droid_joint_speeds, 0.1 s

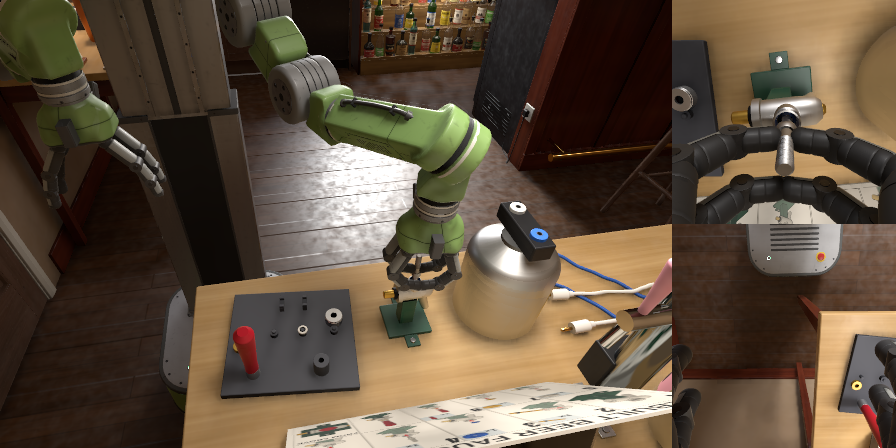R joints -31 -57 93 83 107 163 48, 314 -56 254, 0 0 -100, 0 100 0, 126, tips 18 -74 147, 18 74 147, -18 74 147, -18 -74 147. L joints 27 3 43 58 49 -132 -78, 490 403 131, -1 -2 -100, 16 99 -2, 3, tips 18 10 130, 18 -9 131, -18 -5 129, -18 5 129. Torso joints 836. Base. Camera 888 189 644, -73 15 -67, 20 98 0

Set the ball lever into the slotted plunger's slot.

[0.00, 0.00, 0.00, 0.00, 0.00, 0.00, 0.00, 0.00, 0.000, 0.000, 0.000, 0.000, 0.000, 0.000, 0.000, 0.000, 0.000, 0.000, 0.000, 0.000, 0.00, 0.00, -0.07, 0.01, -0.06, 0.10, -0.06, 1.00, 0.000, 0.000, 0.000, 0.000, 0.000, 0.000, 0.000, 0.000, 0.000, 0.000, 0.000, 0.000, 0.000, 0.000, 0.000, 0.00]
